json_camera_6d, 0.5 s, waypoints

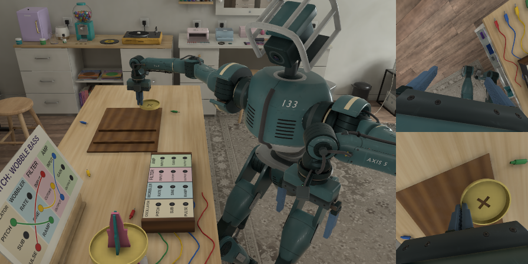R -295 -150 1719, -2 87 49, 100 6 -7, 3. L 244 201 785, -2 87 49, -73 -34 60, 110. Base. Camera 787, 2 -87 -49
{"right": {"position": [-0.295, -0.150, 1.719], "rotation": [0.091, -0.488, 0.868, 0.996, 0.064, -0.068], "gripper": 0.003}, "left": {"position": [0.244, 0.201, 0.785], "rotation": [-0.687, 0.343, -0.640, -0.726, -0.344, 0.595], "gripper": 0.110}, "base": [0.000, 0.000, 0.000]}

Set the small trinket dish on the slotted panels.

{"right": {"position": [-0.283, -0.152, 1.625], "rotation": [-0.229, -0.482, 0.846, 0.973, -0.096, 0.208], "gripper": 0.000}, "left": {"position": [0.244, 0.201, 0.785], "rotation": [-0.687, 0.343, -0.640, -0.726, -0.344, 0.595], "gripper": 0.110}, "base": [0.000, 0.000, 0.000]}
